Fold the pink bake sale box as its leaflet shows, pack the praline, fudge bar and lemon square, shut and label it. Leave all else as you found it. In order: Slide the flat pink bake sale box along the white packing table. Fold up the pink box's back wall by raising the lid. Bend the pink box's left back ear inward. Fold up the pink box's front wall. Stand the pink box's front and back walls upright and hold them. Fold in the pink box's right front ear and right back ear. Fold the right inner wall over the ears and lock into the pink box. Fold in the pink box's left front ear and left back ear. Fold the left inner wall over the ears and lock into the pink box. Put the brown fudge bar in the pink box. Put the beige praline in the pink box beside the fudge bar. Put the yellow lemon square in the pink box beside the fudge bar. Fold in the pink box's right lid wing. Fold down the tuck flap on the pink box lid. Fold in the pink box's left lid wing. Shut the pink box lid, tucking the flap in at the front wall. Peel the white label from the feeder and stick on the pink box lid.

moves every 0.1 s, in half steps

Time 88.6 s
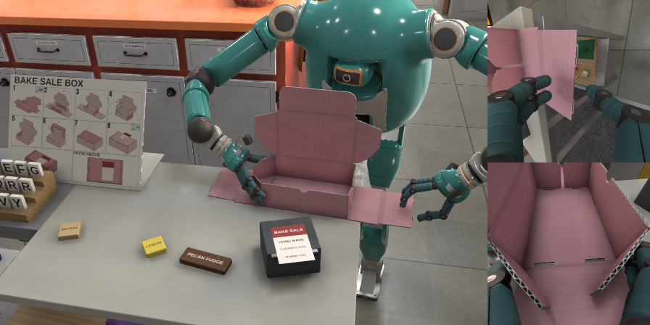C534 R506705526578553466463495407126t500423643i512581642m488577644e455673620 L594710495436574522570567476045t500532646i512469647m488469647e687655529

L462512512
L461496514498500496500
L467476511495498489500
L477462505494498484500
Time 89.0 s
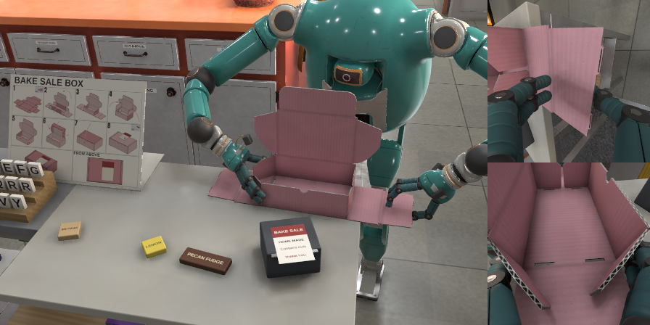C534 R506705526578553466463495407126t500423643i512581642m488577644e456673620 L586710498437575521571566476045t500532646i512469647m488469647e684657527

L483450503494500481500
L488446503496502482500
L486444502499502487500t500500499
L482444502503504492500t500499499
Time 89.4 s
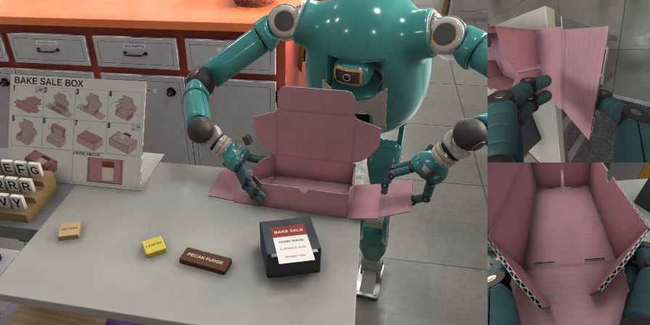C534 R506705526578553466463495407126t500423643i512581642m488577644e456673620 L583700498446582519578557474045t500532646i512469647m488469647e680650521

L478446504508508499500
L473448503513510502500
L468450504516510504500
L464454506516510504500
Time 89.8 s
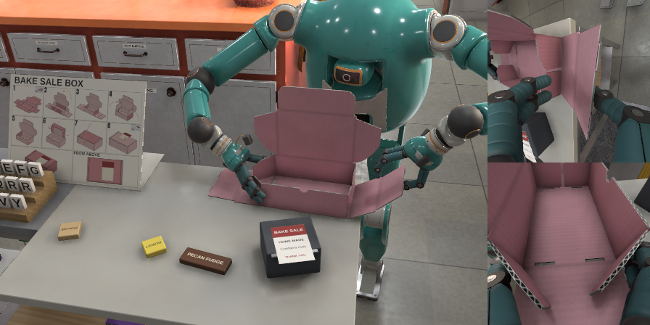C534 R506705526578553466463495407126t500423643i512581642m488577644e456673620 L577687499448580530576559474046t500532645i512469647m488469647e673649516

L461458506516510504500
L457462508516510504500
L455468512514510505500
L452472512513510502500t500498500
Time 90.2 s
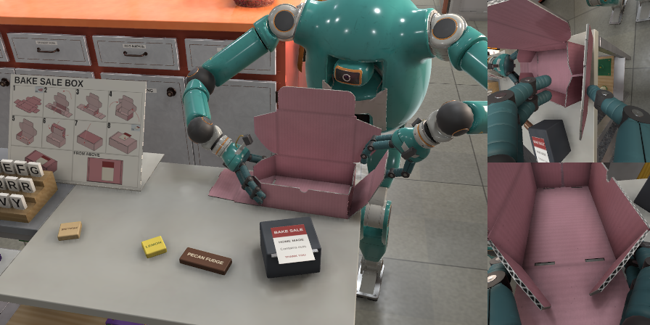C534 R506705526578553466463495407126t500423643i512581642m488577644e456673620 L568679502448574543572565476046t500532645i512469647m488469647e662651512

L449476515512510501500
L446482517511510498500e440500481
L444490519510508497500e441494482
L443496521508508496500t500498500e439498486
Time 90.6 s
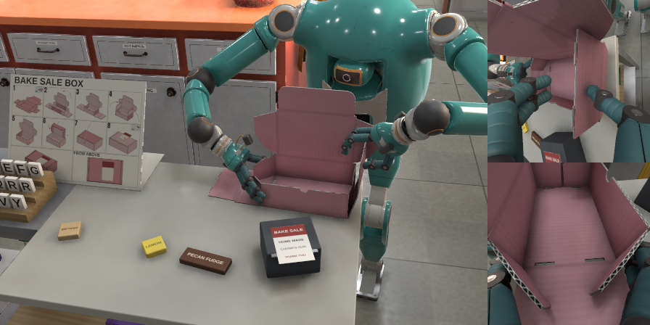C534 R506705526578553466463495407126t500423643i512581642m488577644e455673620 L557675506452570552571566476045t500532645i512469647m488469647e650650508

L446504520505506494500
L446512520503504490500
L448520521501504488500
L450530521499502484500t500497500
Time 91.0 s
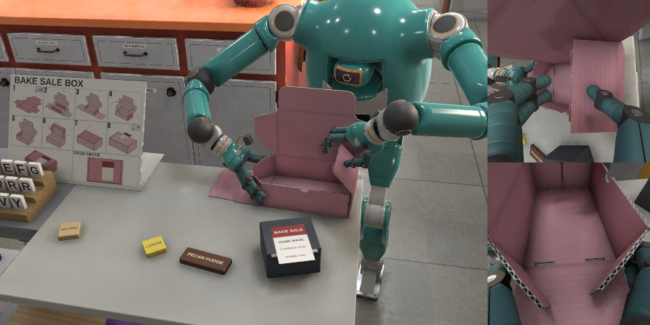C534 R506705526578553466463495407126t500423643i512581642m488577644e455673620 L546677510460572556575562475046t500533646i512469647m488469647e636651506

L458542517497502480500t500497500
L465546514495502479500t500498500
L476546510494500478500
L489536505494500481500
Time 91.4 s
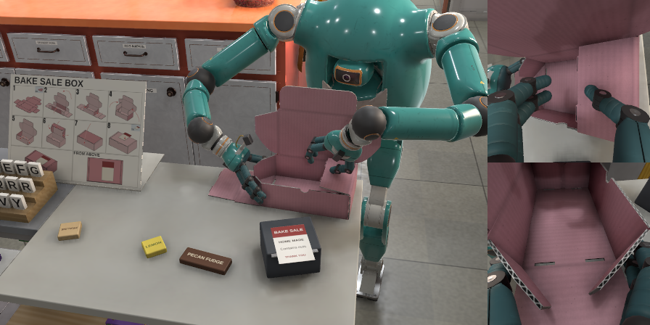C534 R506705526578553466463495407126t500423643i512581642m488577644e455673620 L539685513472579554583548472043t500529645i512469647m488469647e624650506

L510508497496500492500
L530480489499498504500t500502501
L553460481503498517500
L572452475507498525500t500504501e594496499
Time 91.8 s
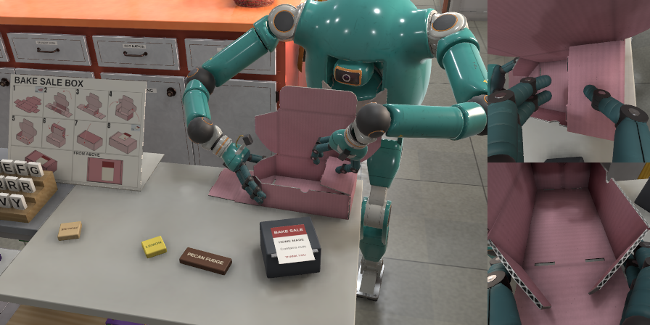C534 R506705526578553466463495407126t500423643i512581642m488577644e455673620 L544683512471579553582549472043t500529646i512469647m488469647e630650505

L587464469507498525500e606498507
L598478467505498523500t500502500
L602490465506500519500
L602498465504500515500t500500499
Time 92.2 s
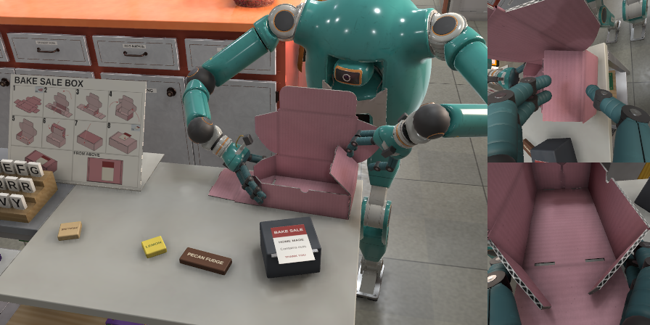C534 R506705526578553466463495407126t500423643i512581642m488577644e456673620 L564677505457571556573564475045t500532646i512469647m488469647e653650508

L599502465503500510500
L592504468503500507500
L570504474503500507500e549488518
L544504483
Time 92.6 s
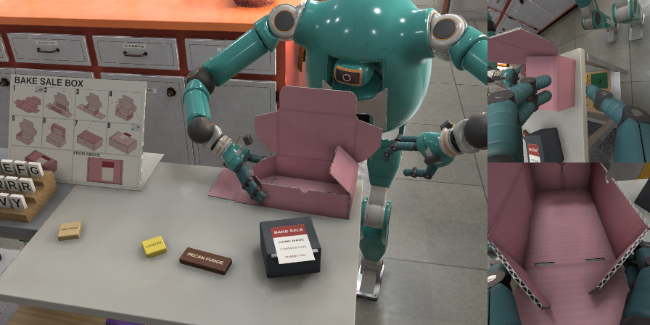C534 R506705526578553466463495407126t500423643i512581642m488577644e456673620 L583677498452567556569569477045t500532645i512469647m488469647e667649513

L520502492
L505500496500500500500
hold
hold
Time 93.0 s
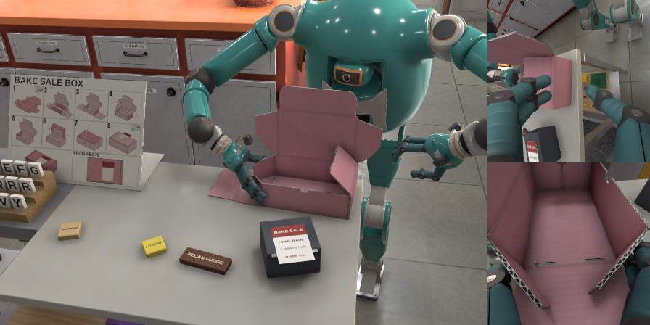C534 R506705526578553466463495407126t500423643i512581642m488577644e455673620 L586677497451567557568569477045t500532645i512469647m488469647e669648514

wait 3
L498502499
hold
Rt500524507i500488505m500470508
hold
hold
L489508505
L476516510502500501500
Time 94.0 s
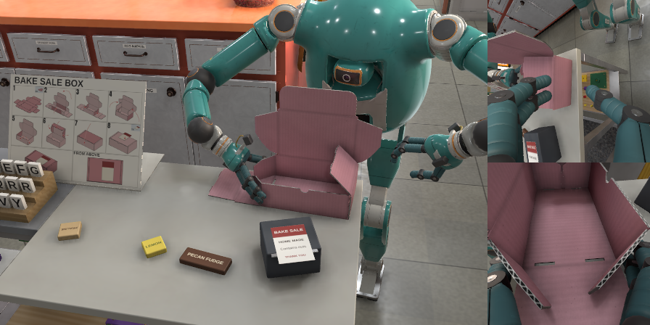C534 R506705526578553466463495407126t500423643i512581642m488577645e455673620 L586677497451567557568569477045t500532645i512469647m488469647e669649514

L457528516502500504500
L442536520504500505500
L432542523504502505500
L431540524505502504500
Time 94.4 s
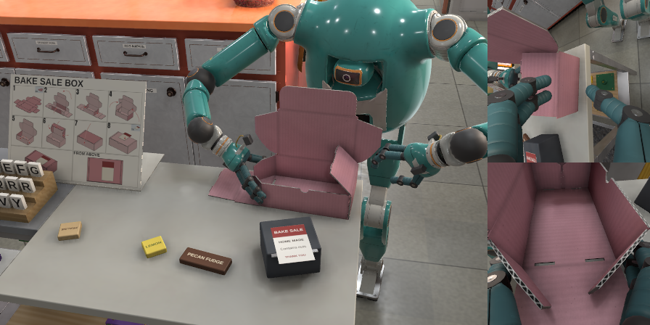C534 R506705526578553466463495407126t500423643i512581642m488577645e455673620 L574685502450564558566572478045t500532645i512469647m488469647e662655513

L435530522504502495500
L443518518501504486500
L452510515497506470500
L463504513495504459500
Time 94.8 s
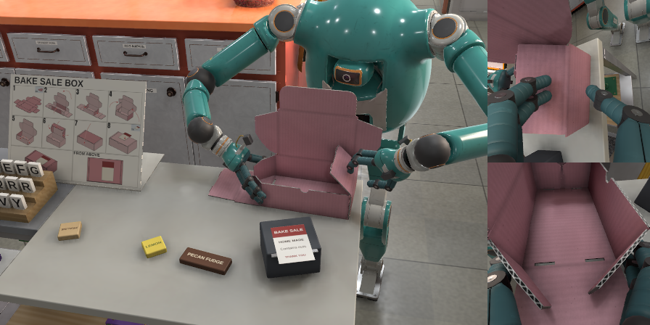C534 R506705526578553466463495407126t500423643i512581642m488577645e455673620 L562690506459568561573565477045t500532645i512469647m488470647e649657509

L473500510494504454500e426458476
L476502510493504451500
L477506511493506448500
L479512512496506448500m500498500
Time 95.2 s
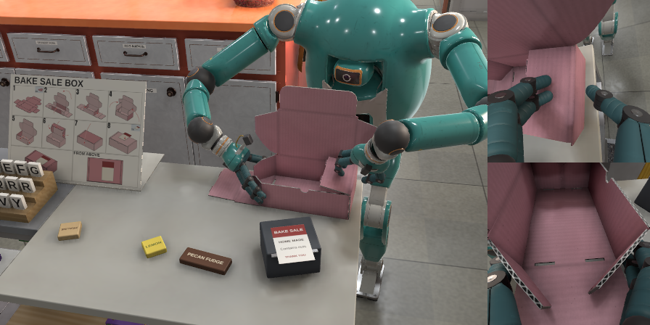C534 R506705526578553466463495407126t500423643i512581642m488577645e456673620 L557690508488580558589534472044t500532645i512469647m488471646e632649505

L482518514499504450500e410468499
L489524515503502455500m500497501e423466504
L501538516506502465500m500494503e444484506
L506532512508502479500e468498507
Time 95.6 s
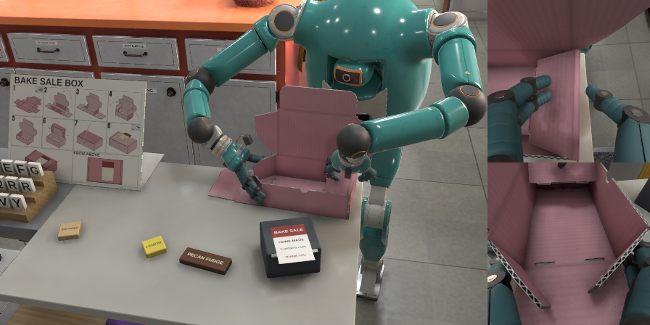C534 R506705526578553466463495407126t500423643i512582642m488577645e456673620 L555694511514579560595506470045t500532645i512469647m488469646e615643506

L513526509509502487500m500498501e482504504
L514522508510502490500m500500501e490504503
L513518507507500493500m500502500e497502500
L509512504505500496500m500504500
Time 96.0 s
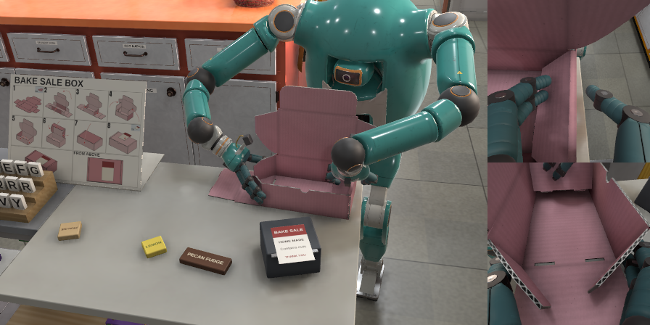C534 R506705526578553466463495407126t500423643i512582642m488577645e455673620 L557698513520574564595501469047t500532645i512469647m488465647e613644506

L506506502
Lm500505500
Lm500506500
hold
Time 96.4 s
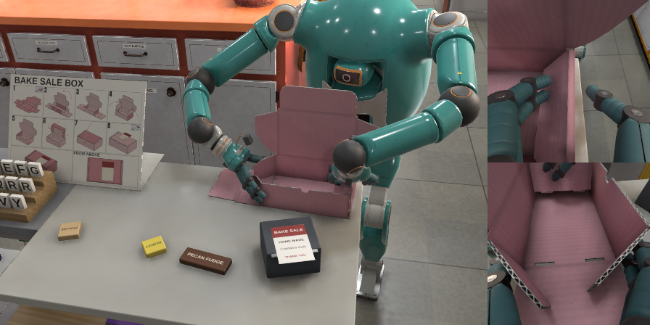C534 R506705526578553467464495407126t500423643i512582642m488577645e456673620 L558698513520573565595501469047t500532645i512469647m488466647e613644506

Lm500506499
Lm500507499
R500500500500500500500
Lm500507499
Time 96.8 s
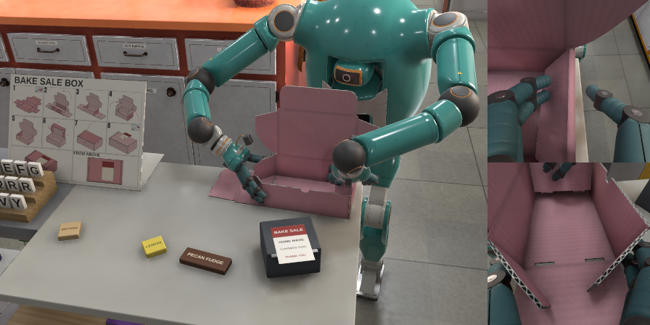C534 R506705526578553467464495407126t500423643i512582642m488577645e456673620 L558699513521573565595500469046t500532645i512469647m488468647e613644506

hold
Ri500487505m500472507 Lm500506499
hold
R500500500 Lm500506499
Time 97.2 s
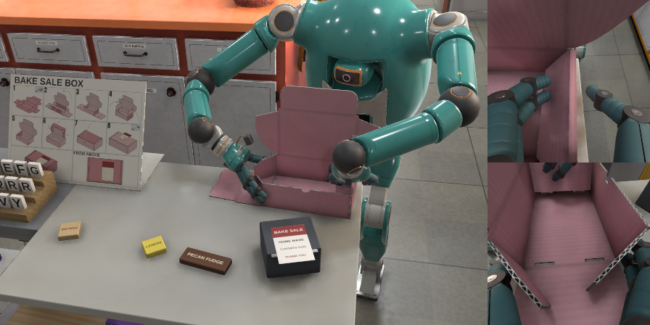C534 R507705526578553467464495407126t500423643i512581642m488577645e456673620 L558699513521573565595500469045t500532645i512469647m488469647e613644506

hold
Lm500506499
Lm500506499
Rt500516505i500492503m500482505 L500502500t500496500i500505500m500503499
Rt500504502i500498501m500496502 L502504501501500498500m500501500
Rt500499500i500501499m500501499 L503508502t500496500i500505500
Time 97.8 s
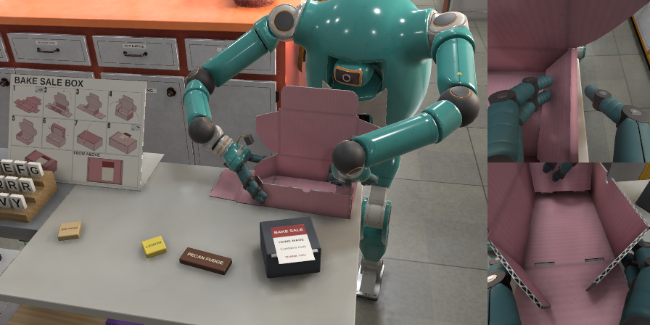C534 R507705526578553467464495407126t500422643i512582641m488578645e456673620 L558699513521573565595500469041t500529645i512473647m488469647e613644506

Rt500498500i500502499m500502499 L505514506502500497500t500496500i500505500m500501500
Rt500498499i500504498m500503498 L505520511504500495500t500496500i500505500
Rt500495497i500506496m500505497 L505522511504500495500t500496500i500505500
Rt500493495i500506495 L505522511504500495500t500496500i500505500
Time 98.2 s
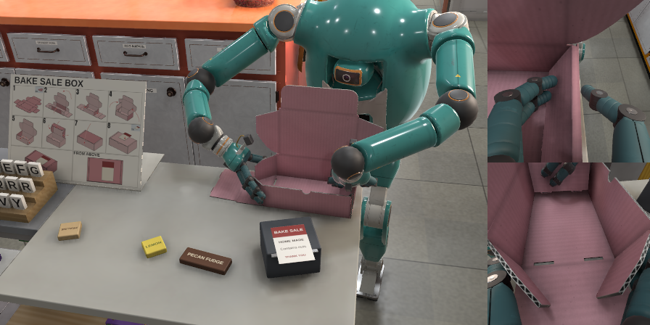C534 R507705526578553467464495407126t500418642i512586639m488580643e456673620 L559701515523571566595499469035t500525645i512477647m488469647e613646507

Rt500495496i500505496 L506520509504500495500t500496500i500499500
Rt500498499i500501499 L507516507t500496500
Rt500501501i500497503 L506512505502500501500t500495498i500506498m500505499
Ri500494505 L506508502502500504500t500486494i500516495m500513497
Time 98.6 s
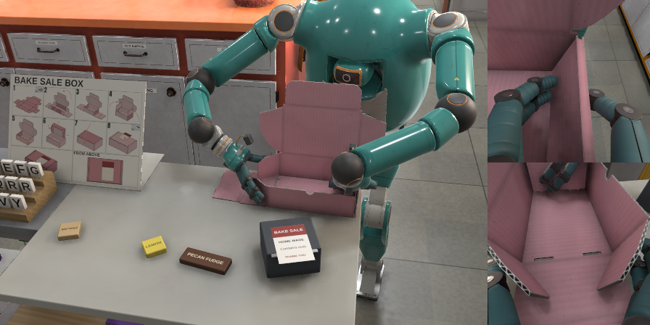C534 R507705526578553467464495407126t500413639i512590636m488584641e456673620 L560705517524569568595497469029t500520645i512478646m488470646e613649507

Ri500494504 L503504500504500508500t500478490i500523492m500520494
L503500500505500514500t500480491m500517495
Ri500498501 L503498500506502519500t500483493i500520493m500513497
L504498498508500520500i500520492
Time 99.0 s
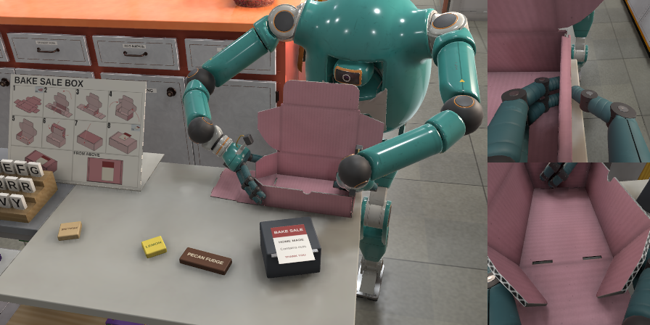C534 R507705526578553467464495407126t500414639i512585640m488584641e456673620 L561706517518569570595507469004t500509641i512487644m488488642e617650507

Ri500499501 L503498500508500520500t500486494m500507498
Rt500501501 L503496500508500520500t500485493i500521491m500508497
L503496500509502519500i500522491
Rt500502501 L501496498508502516500t500485493i500523490m500508497
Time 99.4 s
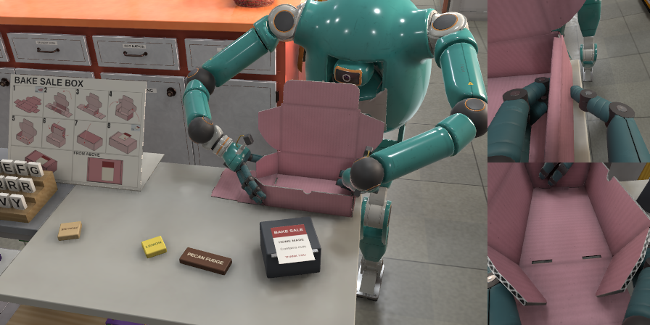C534 R507705526578553467464495407126t500414639i512585640m488584641e456673620 L562705517508567574593522470004t500509641i512486646m488489643e622652507

L501498498506502512500
L502500501504500508500
Lt500485493i500525488m500508496
L500498500500502503500
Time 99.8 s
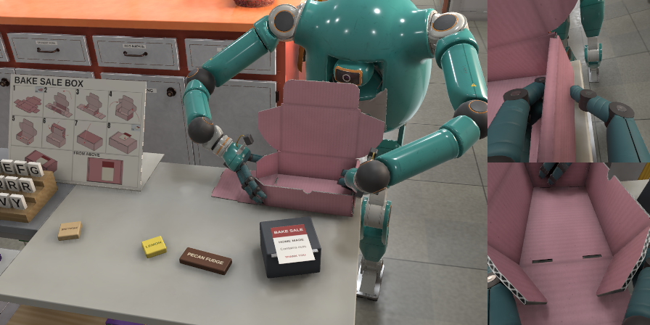C534 R507705526578553467464495407126t500415639i512585640m488584641e456673620 L562705517504565576592528471004t500509642i512486647m488490643e624653507

hold
hold
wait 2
R500500500 L502498501
R502498501 Lt500486494m500509495
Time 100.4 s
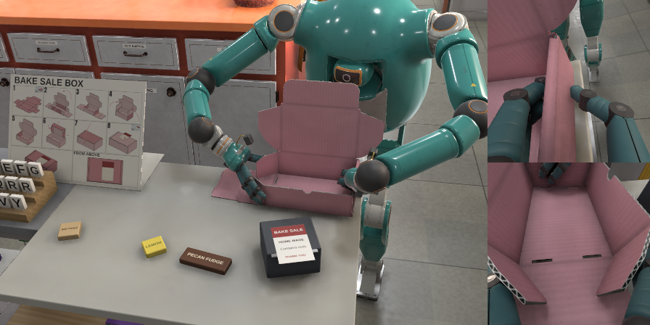C534 R507705526578553467464495407126t500415639i512584640m488584641e456673620 L562705516504565576591528470004t500509642i512486647m488490643e624653507

Rt500502501
R500500500
hold
Lt500486494i500521490
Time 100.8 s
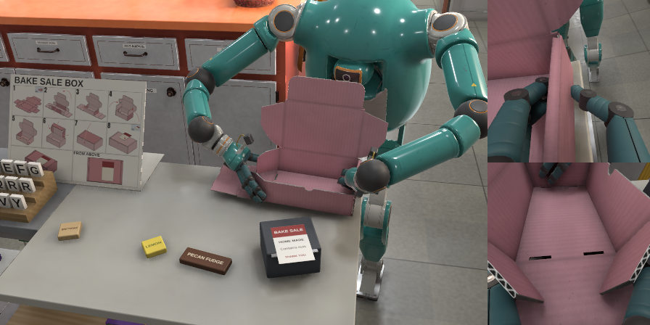C534 R507705526578553467464495407126t500416640i512584641m488584641e455673620 L562705516504565576591528470004t500509642i512487647m488490643e624653507

R500500500t500501500 L499500502501502496500t500491497i500518492m500505497
L496500502502502487500t500494498i500515493m500503498
L494500501502502480500t500497499i500513494m500501499
L494500498503502475500t500497500i500512495m500500499e452490505
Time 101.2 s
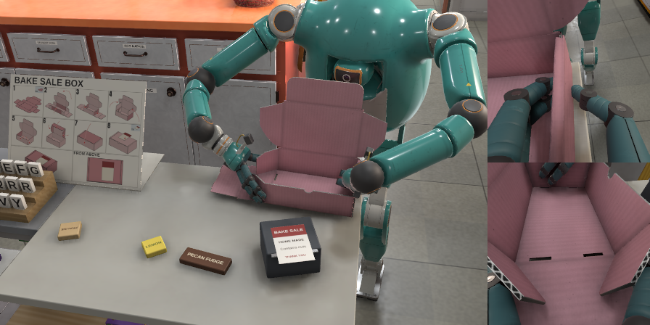C534 R507705526578553467464495407126t500416640i512584641m488584641e455673620 L562705517509564576593522470005t500510643i512487646m488489643e620653507

Rt500499500 L496502499503502475500t500498500i500513495
L496504502501502478500t500496500m500501500
L499510504501502481500t500497499e460494508
L501514506501504481500e460494511
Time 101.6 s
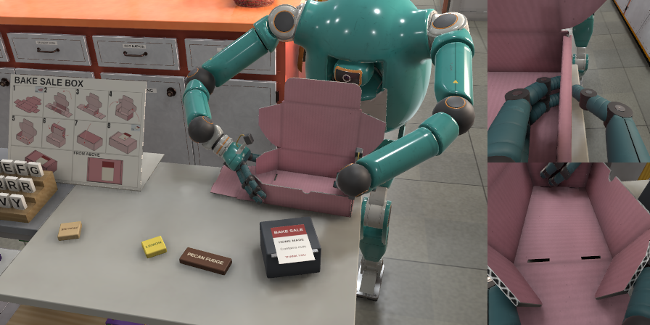C534 R507705526578553467464495407126t500414639i512584641m488584641e455673620 L561704516521561576595505470005t500510644i512488646m488488643e611650508

L501518506503504482500e461504514
Rt500503502 L500520507506504482500t500498500i500511496e462514515
L501520508508504486500t500495498i500508497m500498501e468516514
hold
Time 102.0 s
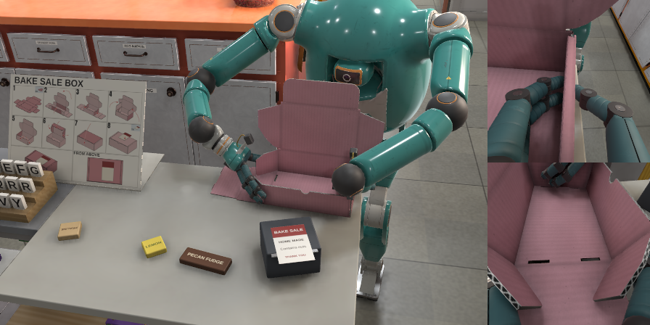C534 R507705526578553467464495407126t500413639i512585640m488584641e456674621 L561704516524561575596497471006t500510644i512488646m488487643e608649509

Rt500504502 Lm500499501
Ri500498501 Li500508497
Rt500504502 Li500508498
R501498496503502500500t500504502 L504520508509506487500t500498499i500504499
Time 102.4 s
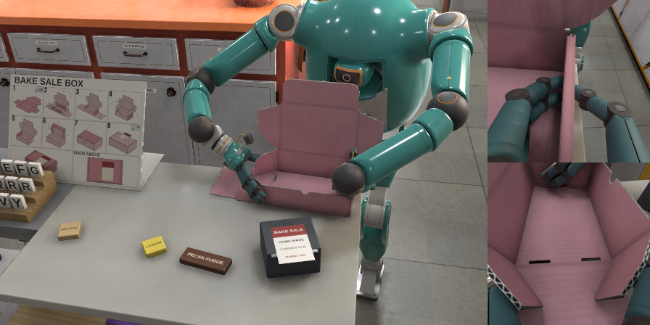C534 R507705526578553467464495407126t500414639i512585640m488584641e456673620 L561705516525562575596497471006t500510644i512487647m488485644e608648509

Ri500497501 L504522508508504481500t500501500i500500499
L504524508508504476500t500502500i500499499m500498499e450514521
R500498497500500500500 L504524508506506475500t500503500i500499499e444510524
L504526508507506473500t500502500i500499500m500499500e440512528
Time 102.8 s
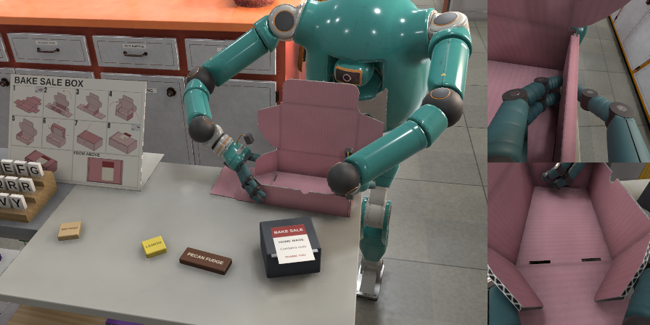C534 R507705526578553467464495407126t500414639i512585640m488584641e455673620 L561705516530562572595486473011t500512643i512485647m488482644e605646509

Rt500504503i500497502 L506528509509506474500e437516529
L506528509511506478500i500501500e445522529
Rt500505503i500496502
Rt500505502i500496502 Lm500503499
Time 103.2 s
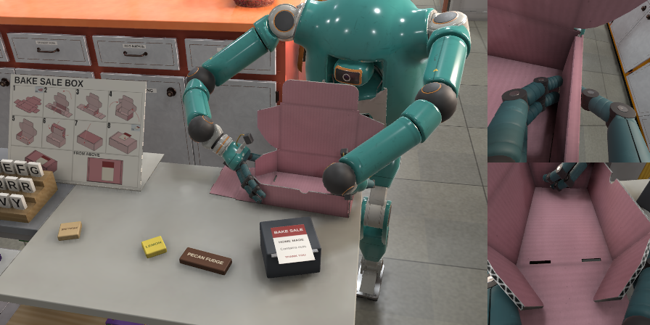C534 R506705527578553466464495407126t500415640i512585640m488584641e455673621 L561705516533562571594479474012t500512644i512484647m488481645e601643510

Ri500496502
Lt500503502m500497502
R495502496504500501500 L509524511515508489500t500499502
R488508499506498505500 L509522511517508493500m500497502
